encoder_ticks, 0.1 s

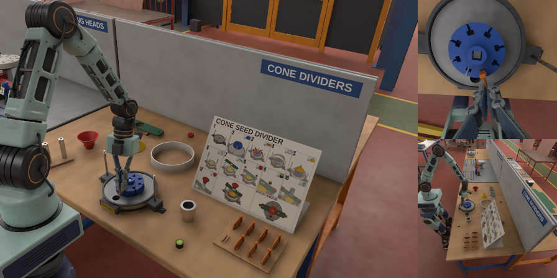R joints -23 31 -18 124 9 40 -23, 352 25 945, -24 -9 -97, 37 -93 0, 2. Torso joints 449. Base. Camera -275 -724 1714, 72 46 -52, 56 -83 5
1786,2405,1844,3464,2146,2503,1790,2,449,0,0,2048

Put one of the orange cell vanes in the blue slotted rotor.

1788,2405,1848,3479,2149,2474,1786,0,449,0,0,2048
